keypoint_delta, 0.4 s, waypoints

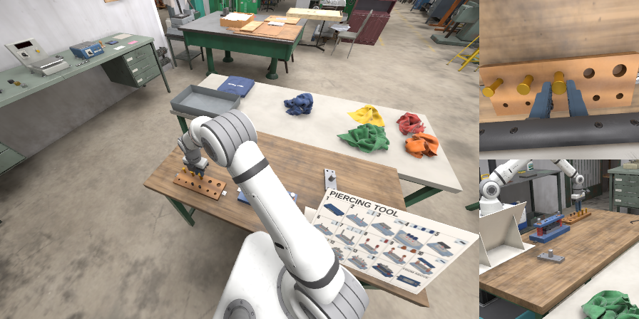R -207 695 457, 1 100 -1, 92 -1 -38, 21. Base. Camera 766, 0 79 62, 100 0 0

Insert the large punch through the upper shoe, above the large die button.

R520441485519500494480501509 B500500500
